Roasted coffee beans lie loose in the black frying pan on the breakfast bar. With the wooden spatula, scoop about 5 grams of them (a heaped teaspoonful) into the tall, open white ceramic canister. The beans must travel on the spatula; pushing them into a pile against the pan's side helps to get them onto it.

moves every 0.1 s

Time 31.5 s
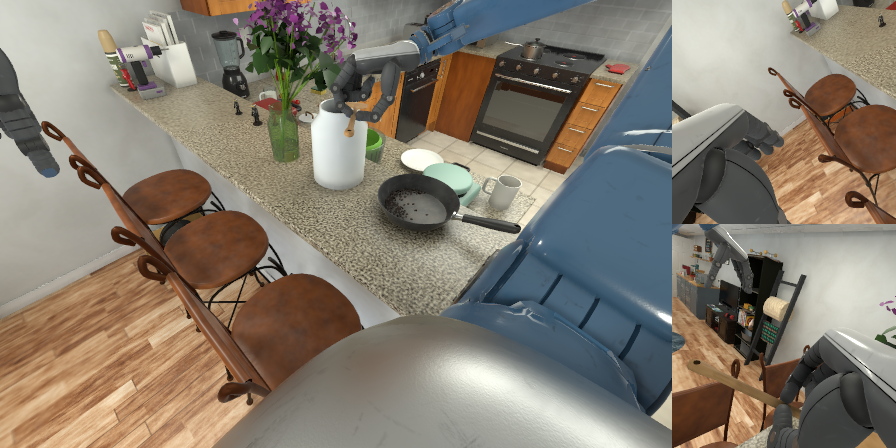C544 R508572411465586462407469517000t525555654i526580656m509564589r486561579l469559572e610488343 L391551346500600500571500430136t521515675i530351677m506351678r482350673l460353646e351517232

R551503465492489494500
R553507469488488497500
R552511473485487499500
R549517475485487499500
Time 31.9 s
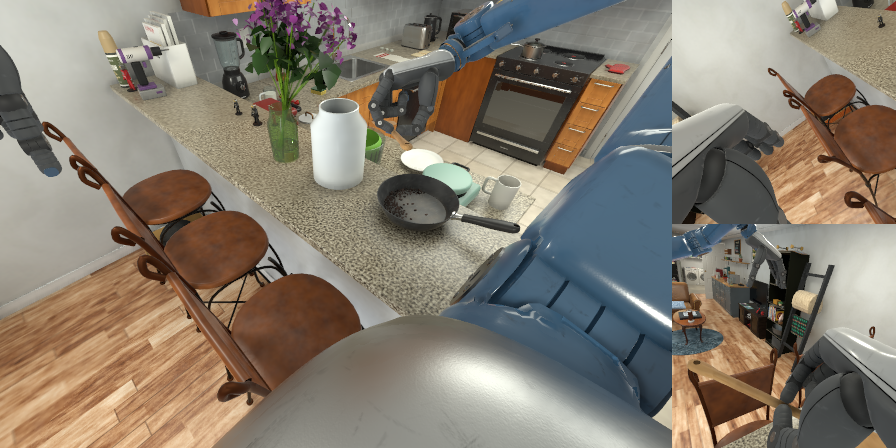C544 R532575395478582447403477505000t525555654i526580656m509564589r486561579l469559572e613487339 L391551346499600500571500430136t521515675i530351677m506351678r482350673l460353646e351517232

R545523477485488498500
R540528478487489498500
R536532480488490498500
R533534483489491497500
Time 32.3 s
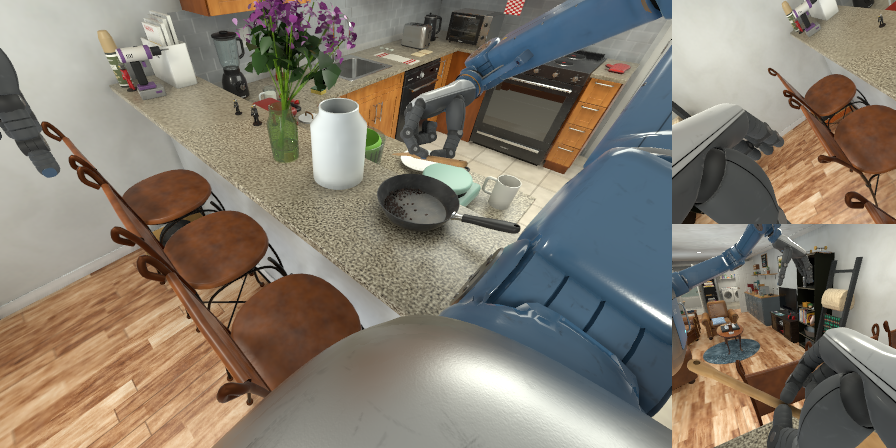C544 R550586386488572431402479495000t525555654i526580656m509564589r486561579l469559572e615494344 L390551346499600500571500430136t521515675i530351677m506351678r482350673l460353646e351517232

R531537485490491497500
R528537487491492498500
R526536488492492498500
R522532489493493498500
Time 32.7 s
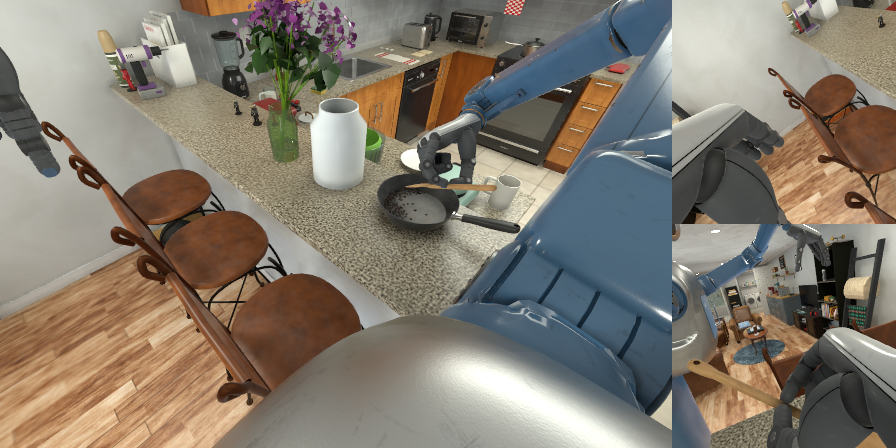C544 R562601380498563422403481488000t525555654i526580656m509564589r486561579l469559572e615504351 L390551346499600500571500430136t521515675i530351677m506351678r482350673l460353646e351517232

R518526490494494498500
R513519492496496498500
R508512494498497499500
R504506496
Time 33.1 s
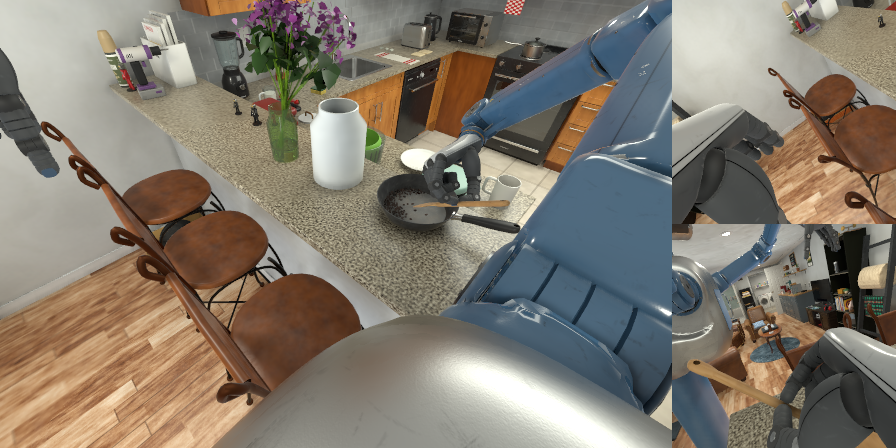C544 R568609377504557418403482483000t525555654i526580656m509564589r486561579l469559572e614511355 L390551346499600500571500430136t521515675i530351677m506351678r482350673l460353646e351517231

R501501498500499500500
R500499498
R500499498
hold
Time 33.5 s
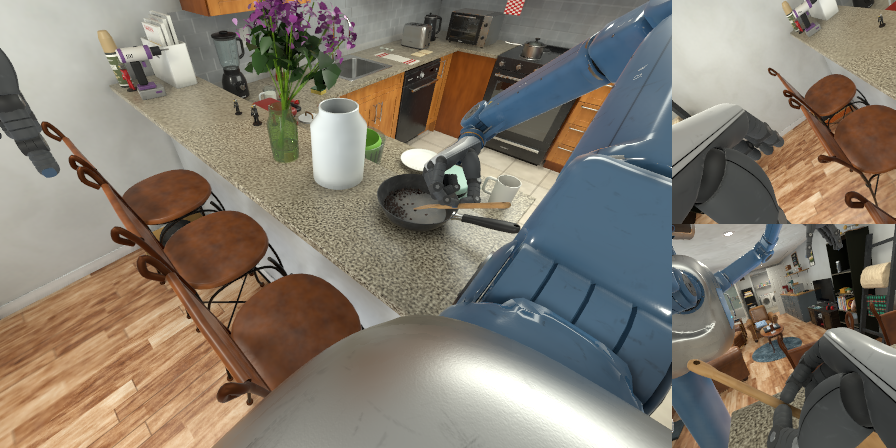C544 R569610377504557418403482482000t525555654i526580656m509564589r486561579l469559572e615512356 L390551346499600500571500430136t521515675i530351677m506351678r482350673l460353646e351517232

hold
R500502499
R499507499
R498514500500501500500
R497519502
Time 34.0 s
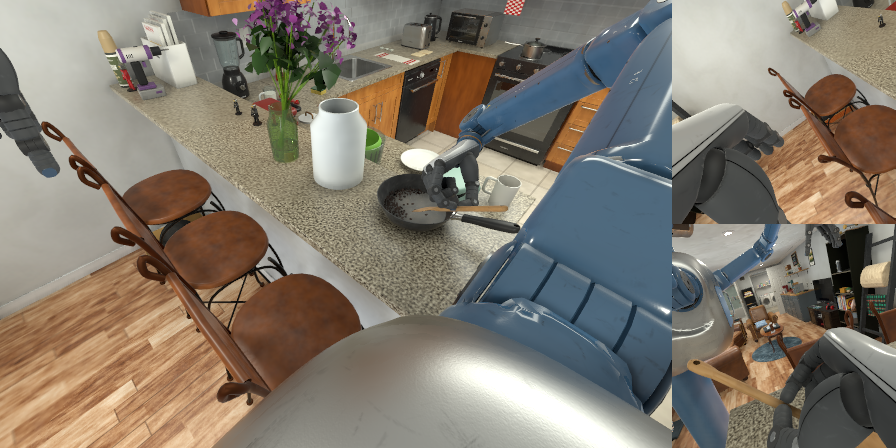C544 R569613378504557418403482483000t525555654i526580656m509564589r486561579l469559572e615514357 L390551346499600500571500430136t521515675i530351677m506351678r482350673l460353646e351517232

R497520504504497502500
R497518506508493504500
R496515512511490505500
R494513518511489504500
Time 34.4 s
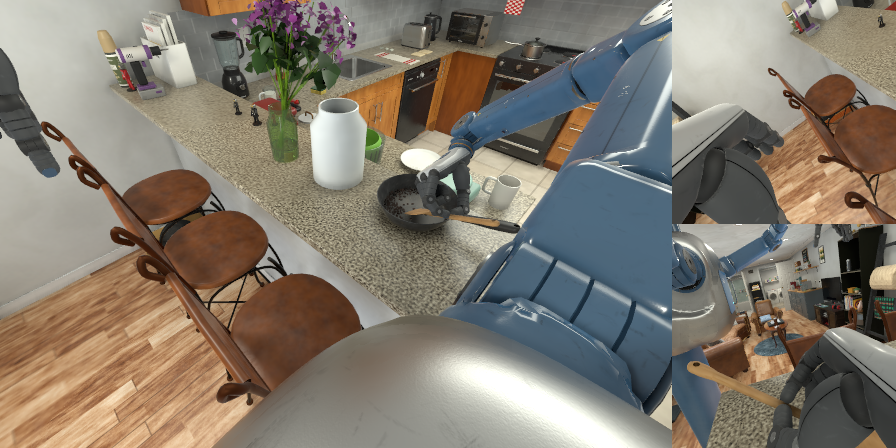C544 R567622382508564423406479474000t525555654i526581656m509564589r486561579l469559572e616522360 L390551346499600500571500430136t521515675i530351677m506351678r482350673l460353646e351517231

R493510524509490504500
R493509528508491504500
R496512528510493505500
R499515525511494507500
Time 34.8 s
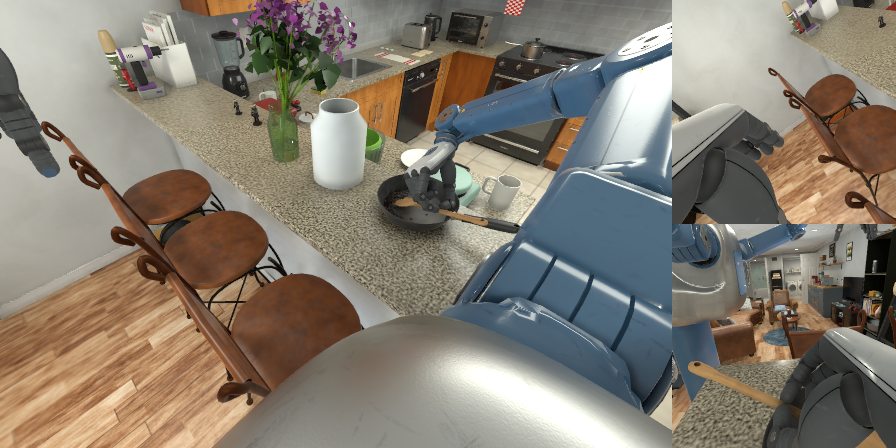C544 R565628394513573433412478459000t525555654i526581656m509564589r486561579l469559572e617535363 L390551346499600500571500430136t521515675i530351677m506351678r482350673l460353646e351517231

R501514520511495507500
R501510514509496505500
R501504506507498504500
R501501500506499504500
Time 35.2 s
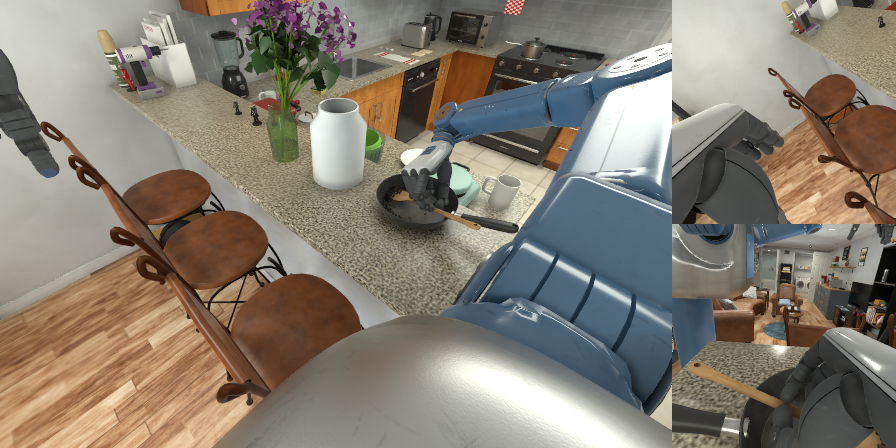C544 R565633401509582443416476452000t525555654i526580656m509564589r486561579l469559572e617540364 L390551346499600500571500430136t521515675i530351677m506351678r482350673l460353646e350517231

R500498498506500503500
R500496498506500503500
R499495499506500504500
R500495499506500504500
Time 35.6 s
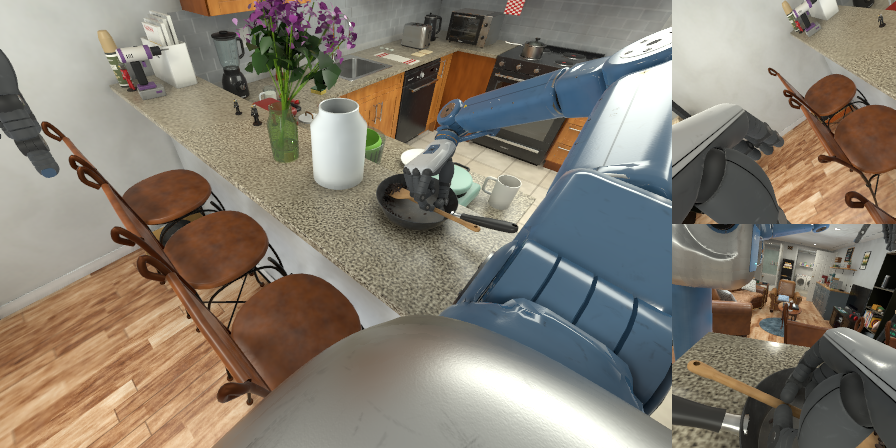C544 R565633402505587450417476449000t525555654i526581656m509564589r486561579l469559572e617534362 L390551346500600500571500430136t521515675i530351677m506351678r482350673l460353646e351517231

R499495498506501504500
R498494497506502504500
R497493494506503505500
R497492491506504505500
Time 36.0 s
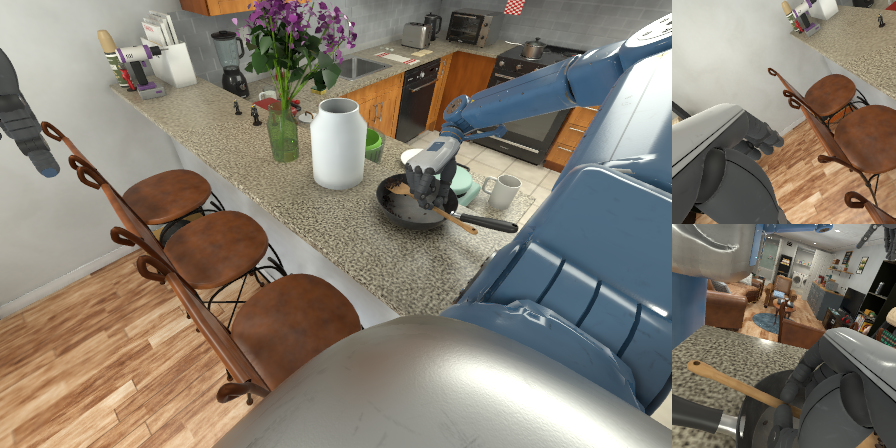C544 R564632402499591458417476449000t525555654i526581656m509564589r486561579l469559572e618527359 L390551346499600500571500430136t521515675i530351677m506351678r482350673l460353646e351517231

R497491489506506504500
R498490487506507504500
R498489485506508504500
R498487483506509504500
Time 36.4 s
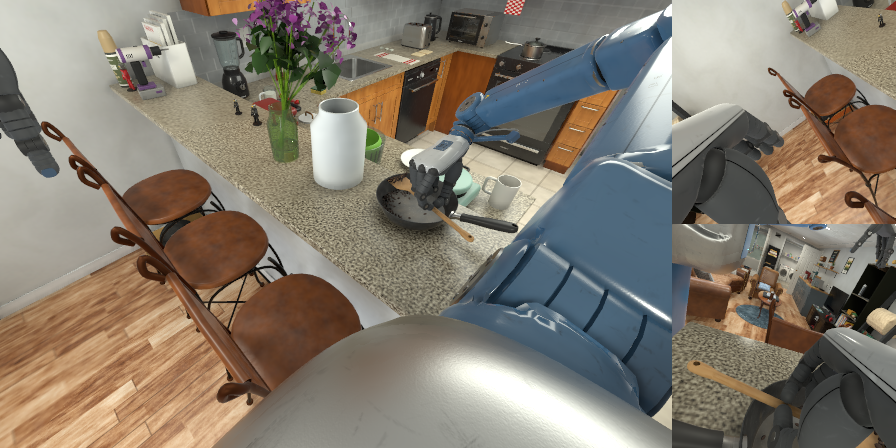C544 R562628398491594466414475455000t525555654i526581656m509564589r486561579l469559572e620515353 L390551346500600500571500430136t521515675i530351677m506351678r482350673l460353646e351517231

R498486482505509503500
R498486482505508502500
R499489486503506502500
R499491490502504502500
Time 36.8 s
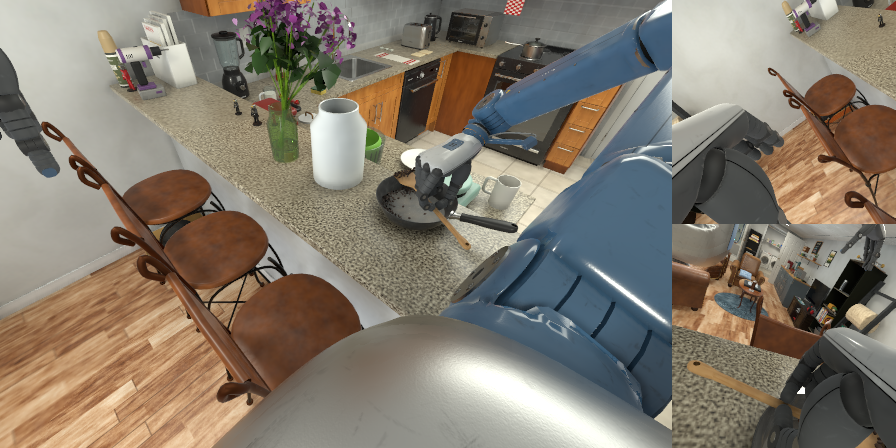C544 R561624393485595474410475463000t525555654i526581656m509564589r486561579l469559572e622504344 L390551346500600500571500430136t521515675i530351677m506351678r482350673l460353646e351517232

R500496495501502501500
R500498497
hold
hold
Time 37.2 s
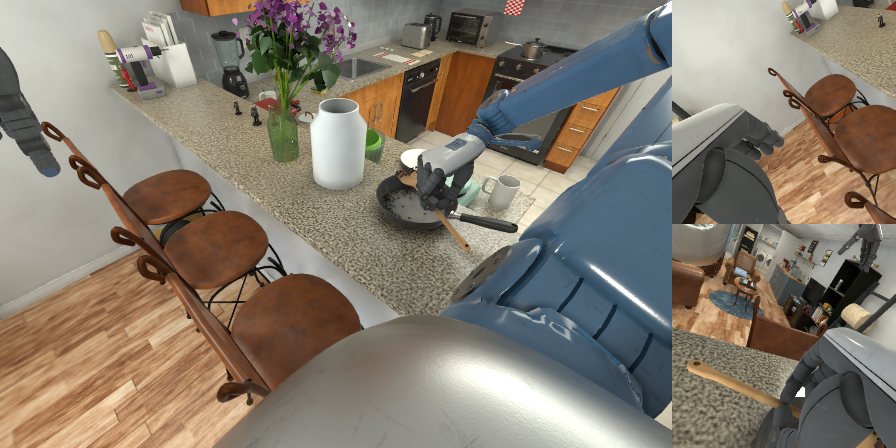C544 R561623392483595475410475464000t525555654i526581656m509564589r486561579l469559572e622503342 L390551346499600500571500430136t521515675i530351677m506351678r482350673l460353646e351517232

R500498498
hold
hold
hold
